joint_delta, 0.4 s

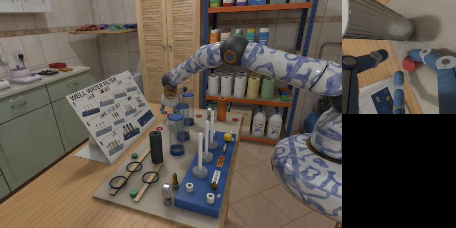R joints 8 67 -15 57 -28 36 -107, 717 -300 859, 26 -56 -79, -34 71 -61, 40, tips 0 -28 146, 24 14 146, -24 14 146. Torso joints 541. Base. Camera 304 675 1308, 35 -84 -41, -93 -37 -4

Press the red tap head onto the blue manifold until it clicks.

R502528499479499495509500t500500500i500500500m499500500 B500500500
